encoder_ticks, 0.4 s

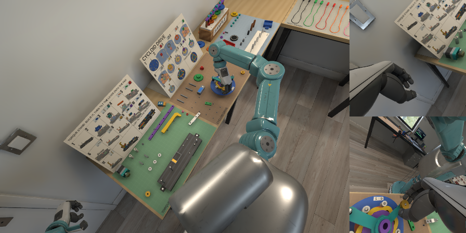R joints 129 81 -123 73 117 -116 -144, 348 -550 91, 0 0 -100, -75 66 0, 24, tips 15 27 124, 24 67 125, 6 65 126. L joints 124 66 -107 104 85 -56 23, 571 318 144, -1 0 -100, -95 30 1, 16, tips 15 -31 125, 24 -63 126, 7 -63 126. Torso joints 211. Base. Camera 156 47 916, 36 -33 -87, -83 -55 -13
3518,2973,654,2881,3374,727,413,24,15,27,124,24,67,125,6,65,126,3453,2804,833,3232,3016,1409,2311,16,15,-31,125,24,-63,126,7,-63,126,211,0,0,2048

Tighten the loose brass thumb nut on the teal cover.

3584,2956,567,2892,3363,725,346,20,15,26,124,24,59,125,7,63,125,3453,2803,832,3232,3016,1409,2311,16,15,-31,125,24,-63,126,7,-63,126,211,0,0,2048
